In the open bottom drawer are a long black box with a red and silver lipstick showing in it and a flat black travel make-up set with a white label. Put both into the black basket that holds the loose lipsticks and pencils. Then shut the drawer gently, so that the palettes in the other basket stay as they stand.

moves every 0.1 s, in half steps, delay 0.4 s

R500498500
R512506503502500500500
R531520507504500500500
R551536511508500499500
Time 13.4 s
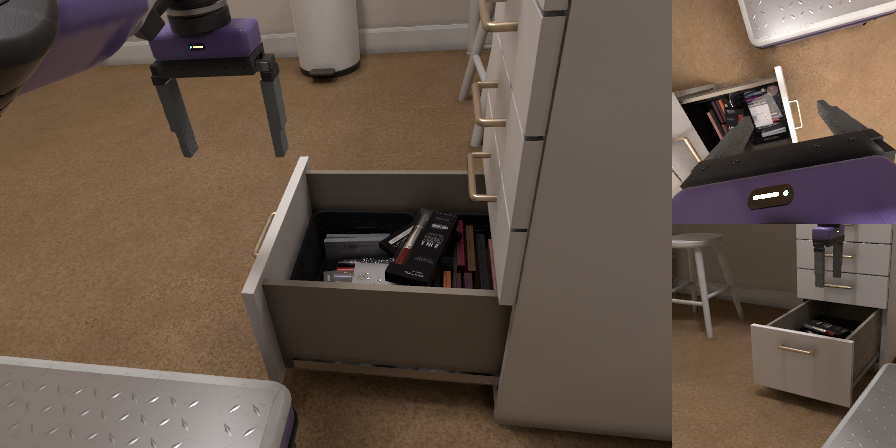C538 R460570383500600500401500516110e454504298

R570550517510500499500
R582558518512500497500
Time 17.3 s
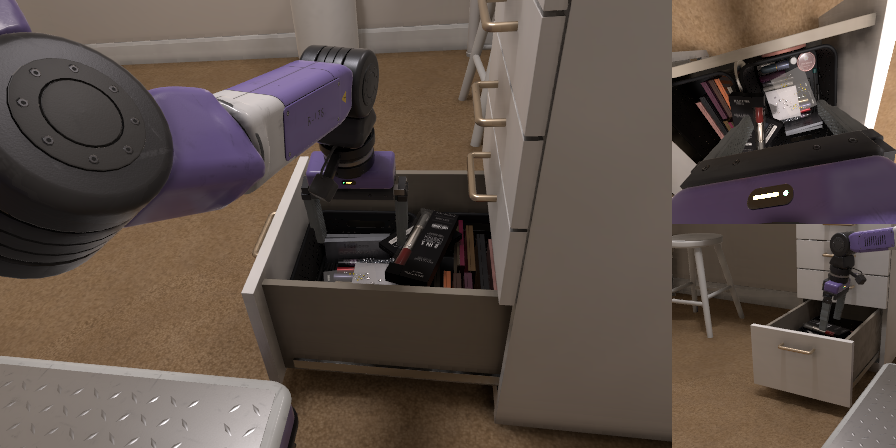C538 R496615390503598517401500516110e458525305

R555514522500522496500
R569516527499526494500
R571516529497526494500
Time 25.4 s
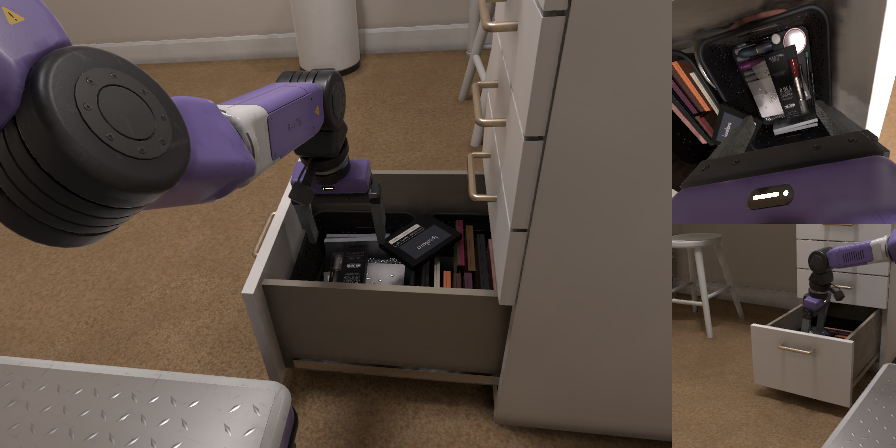C538 R491626404509598516402505521103e455531318

R555498506502538502500
R555500506500536502500
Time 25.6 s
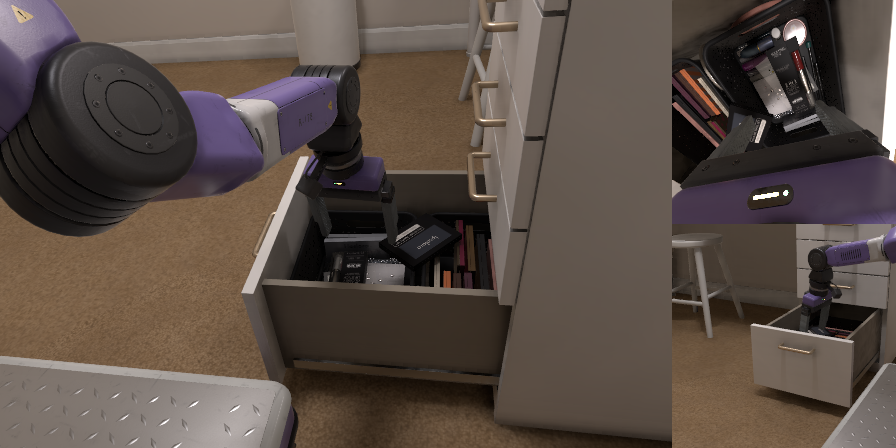C538 R497626405509598515406503535103e455531321

R555500506500536500500
R551498507502534500500
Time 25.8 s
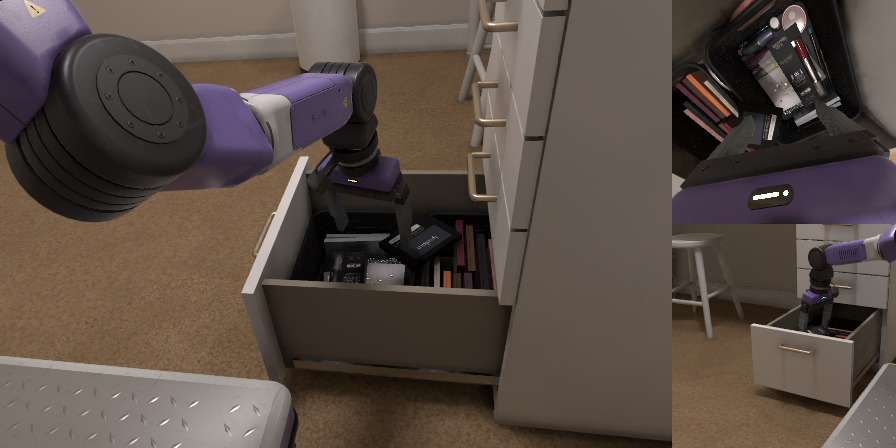C538 R503626406510598514412502548103e456531325

R541498506502526500500
R526498503500518500500
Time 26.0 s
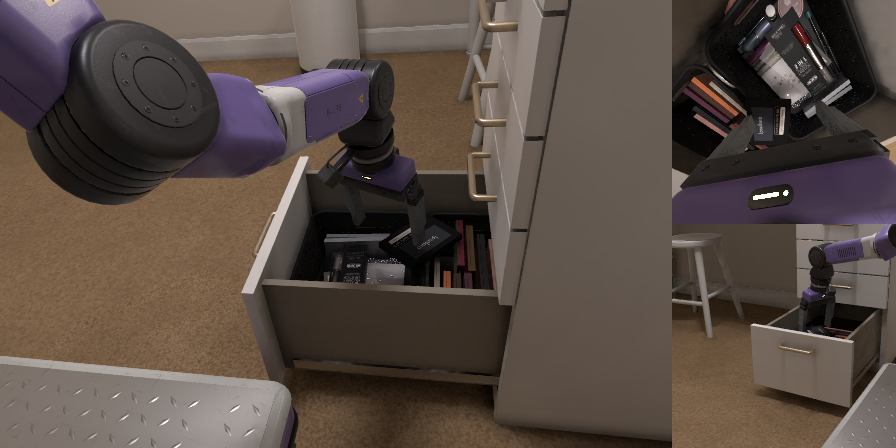C538 R509626406511598513420501560103e458530328

R514496503500510500500
hold
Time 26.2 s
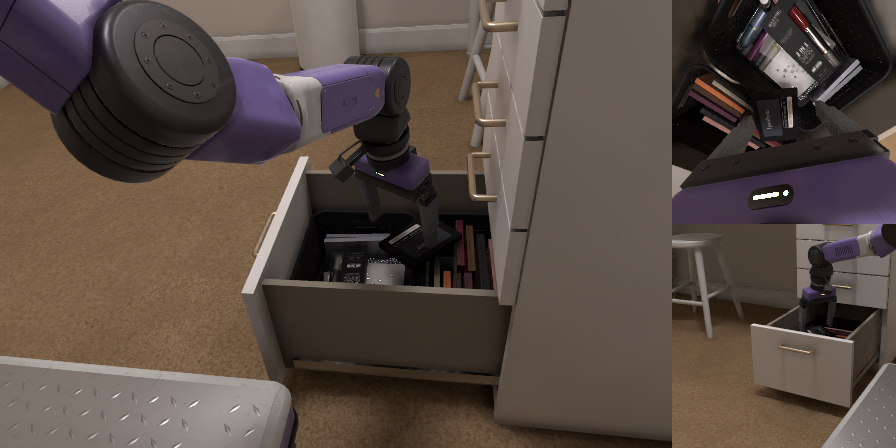C538 R515626407513599511429501571103e461528333

hold
hold
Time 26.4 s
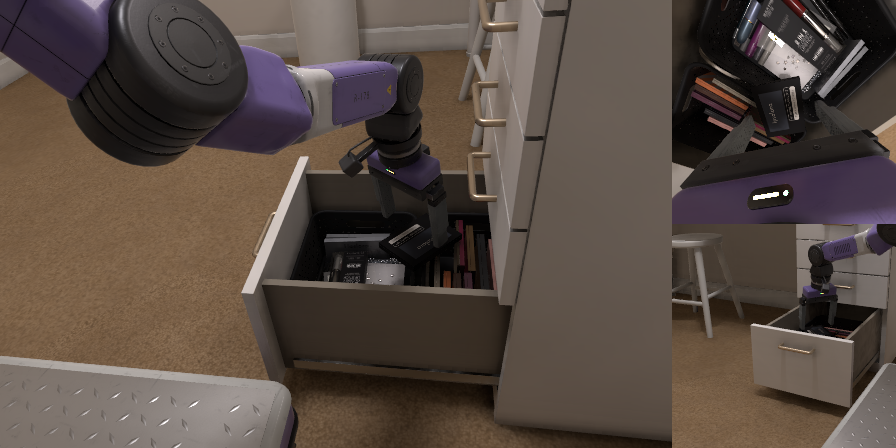C538 R519626408513599511436500577103e463527336

hold
hold
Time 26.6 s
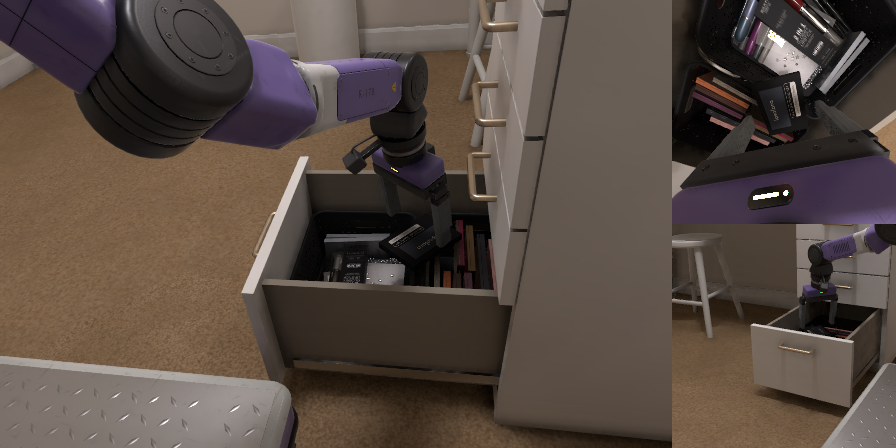C538 R520626408513599510438500579103e464526338

R498498498
hold
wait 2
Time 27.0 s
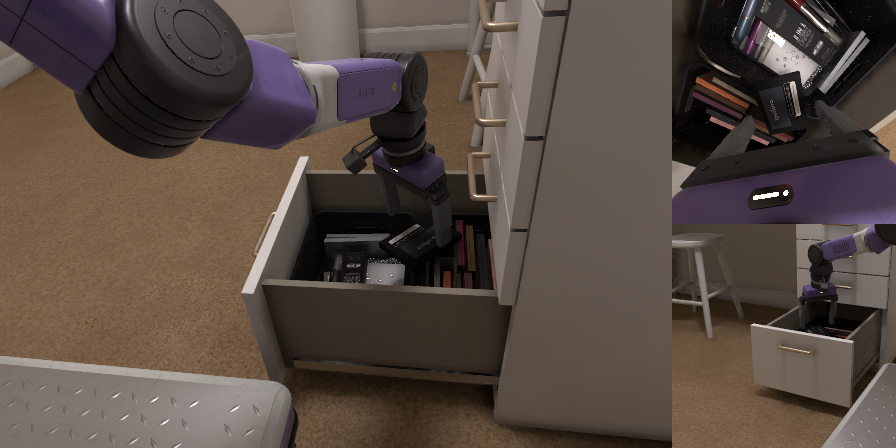C538 R520626408514599510438500579103e464526338

hold
hold
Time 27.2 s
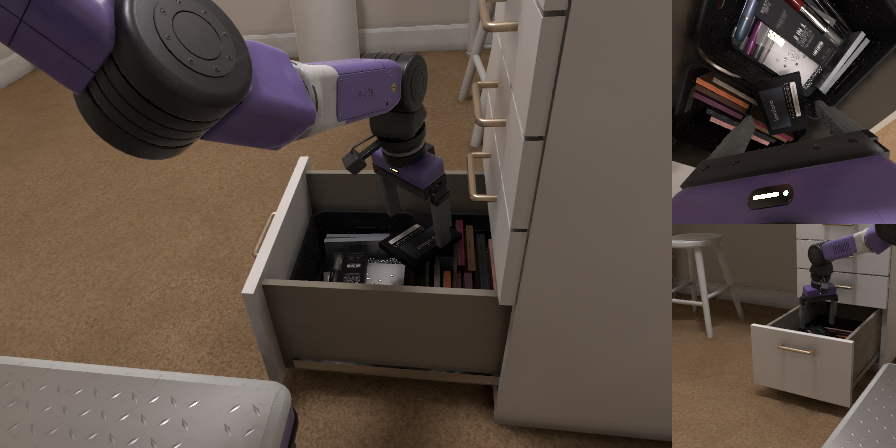C538 R520626408514599510438500578103e464526337

hold
R500510500
R502522500
R502528500
R504528500
R502526500500498500500
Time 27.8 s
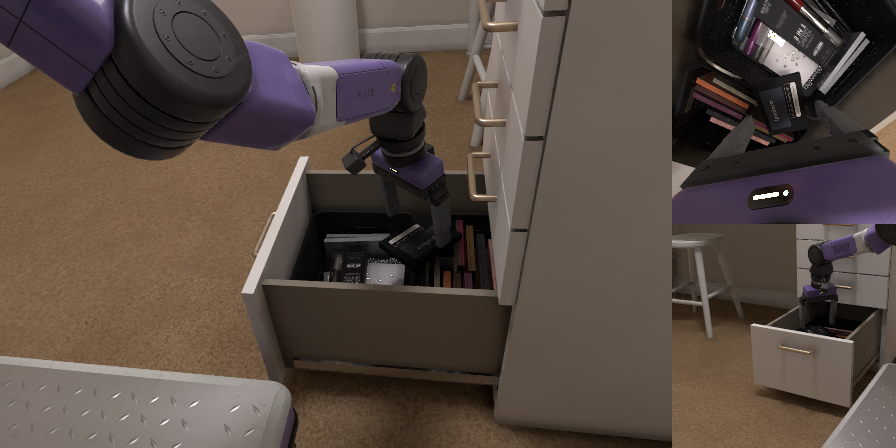C538 R520626408514599510438500578103e464526337

R502522500
hold
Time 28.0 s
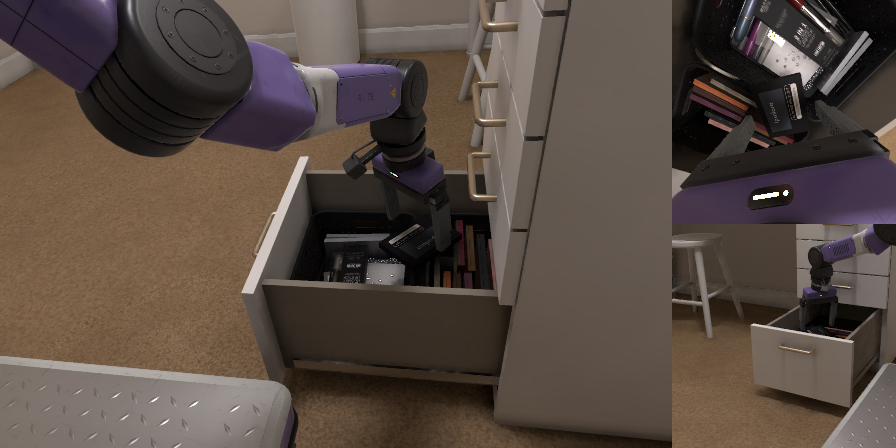C538 R520630408513599510438500579103e464526340

R500500500502500498500
hold
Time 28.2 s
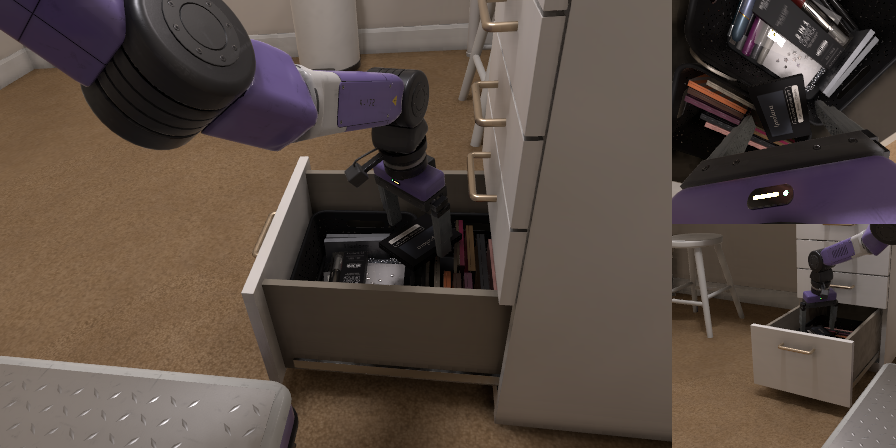C538 R520632408513599510438500578103e464526341

R500498500500500500476
R500498500
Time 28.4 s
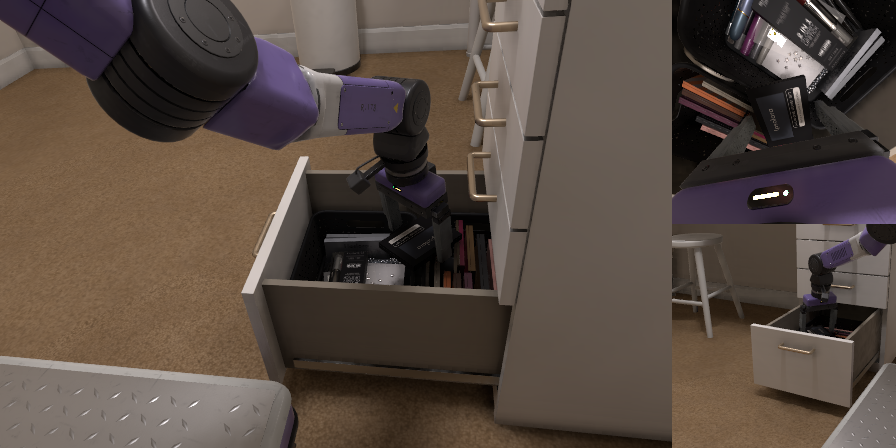C538 R521635408513599510438500578103e464525344

hold
hold
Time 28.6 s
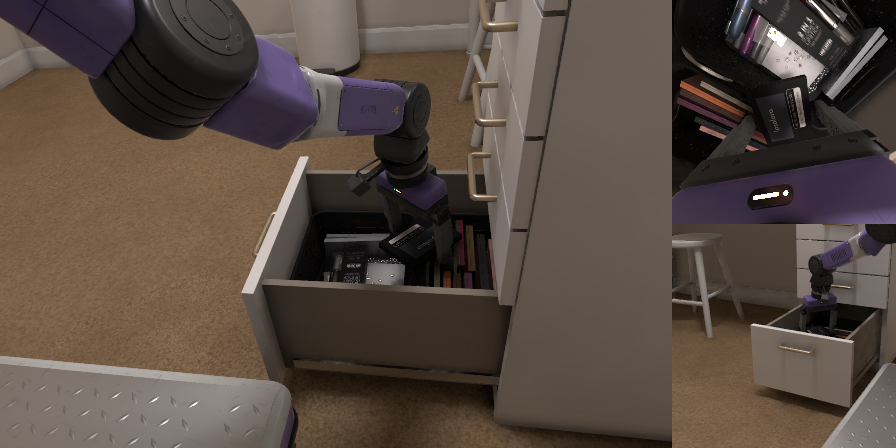C538 R521635408514598511438500578103e464525344

hold
R500498500500500500495
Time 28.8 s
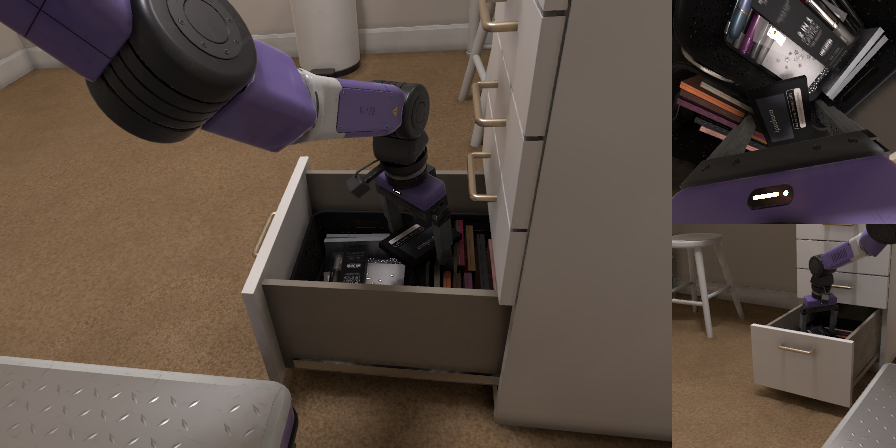C538 R521636408514598511438500578100e464526344

hold
hold
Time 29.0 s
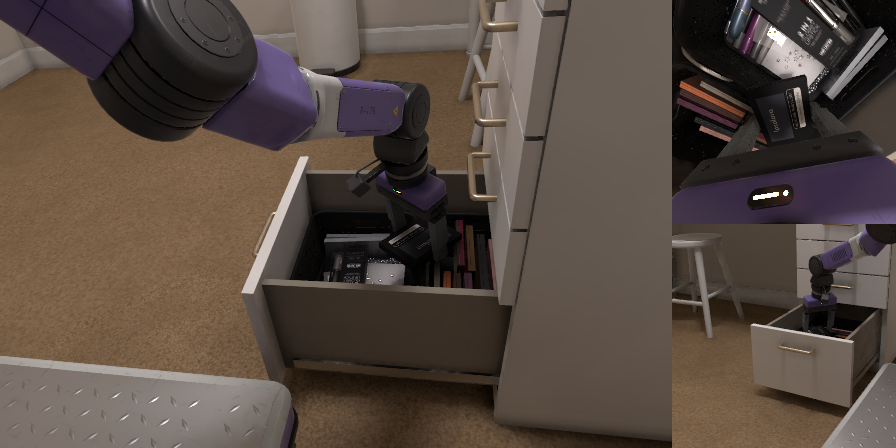C538 R521636408514598511437500578083e464525344

R494478501
R488460499500498500500
R480460498500490500500
R468472497500482500500
R457484496500474500500
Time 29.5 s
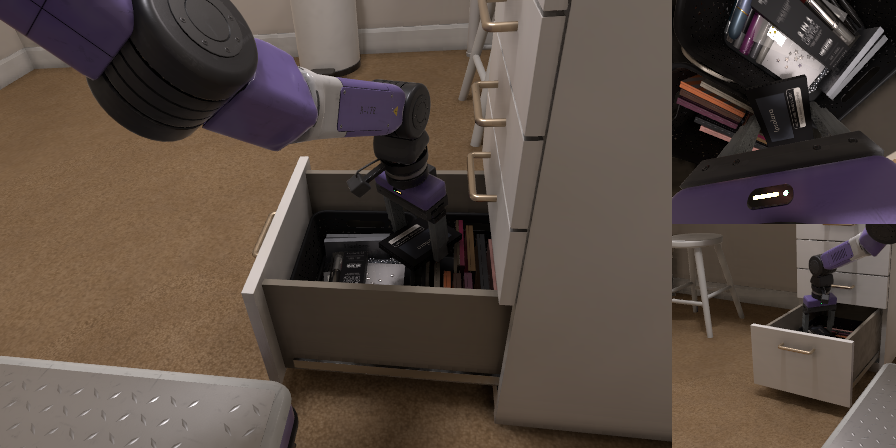C538 R520635408514598511438500578083e464525344

R449494495500468500500e475518468
R447500493500466500500
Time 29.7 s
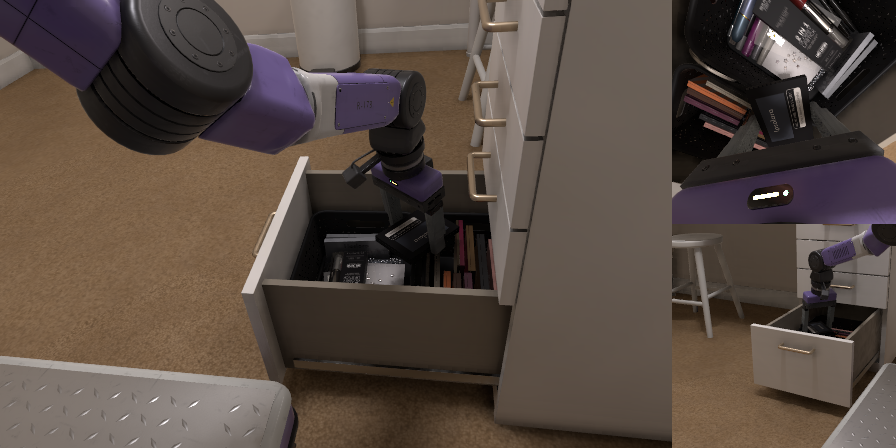C538 R519630408514598511436500577083e464526340

R447502493500468500500
R445502494500468502500
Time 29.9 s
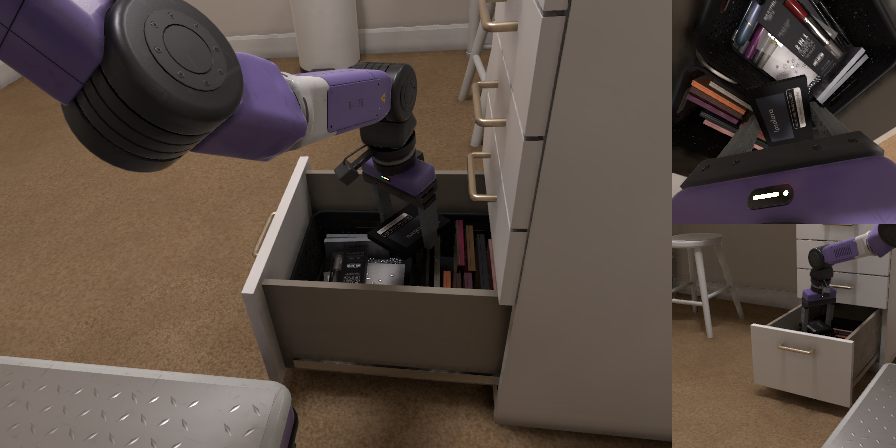C538 R515628408513598512430500572083e462528335

R445500494500468502500
R445500492500468500500
